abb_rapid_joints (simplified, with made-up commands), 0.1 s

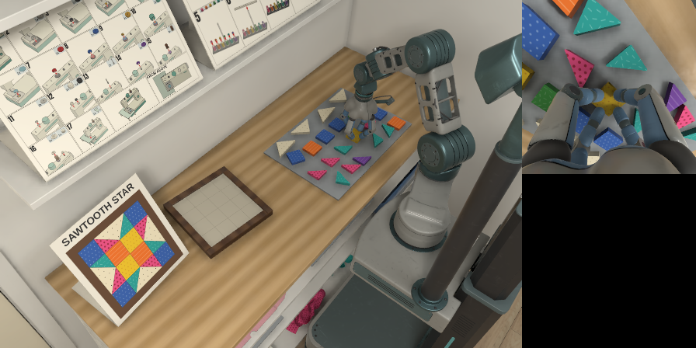R joints 73 -52 27 115 0 38 -111, 441 -290 37, 0 0 -100, 1 100 0, 29, tips 0 -25 158, 24 0 158, 0 24 158, -24 0 158. Torso joints 531. Base. Camera -102 852 1229, 43 -49 -76, -76 -65 -1
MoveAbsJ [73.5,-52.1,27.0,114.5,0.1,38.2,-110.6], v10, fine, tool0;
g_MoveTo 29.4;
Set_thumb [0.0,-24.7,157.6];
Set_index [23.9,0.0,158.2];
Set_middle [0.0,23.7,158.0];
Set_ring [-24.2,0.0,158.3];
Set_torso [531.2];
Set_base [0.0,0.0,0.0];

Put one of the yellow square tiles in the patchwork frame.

MoveAbsJ [73.4,-52.0,26.4,114.5,0.1,38.8,-110.6], v30, fine, tool0;
g_MoveTo 14.6;
Set_thumb [0.0,-20.4,156.1];
Set_index [16.8,0.0,155.7];
Set_middle [0.0,17.8,155.8];
Set_ring [-17.2,0.0,155.8];
